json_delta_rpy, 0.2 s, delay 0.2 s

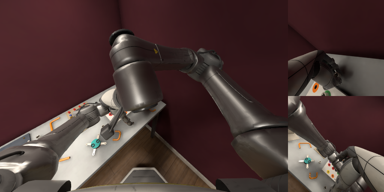R 336 104 1134, 7 1 -100, 62 78 5, 104, tips 9 -10 133, 25 112 135, 7 113 135, -11 113 131. L 736 32 834, 0 0 -100, -100 -9 0, 12, tips 16 -37 134, 25 -64 135, 7 -65 136, -11 -45 62. Base. Camera 136 0 1458, 68 -1 -73, -1 -100 0

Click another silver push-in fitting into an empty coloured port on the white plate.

{"right": {"position": {"x": -0.2, "y": -0.4, "z": 0.1}}, "left": {"position": {"x": 2.9, "y": 34.8, "z": 12.1}, "rotation": {"roll": 0.0, "pitch": -0.1, "yaw": -1.7}, "grip": 0.00, "thumb": {"thumb_x": 0.0, "thumb_y": -1.9, "thumb_z": -1.0}, "middle": {"middle_x": -0.6, "middle_y": 0.4, "middle_z": -1.0}}}
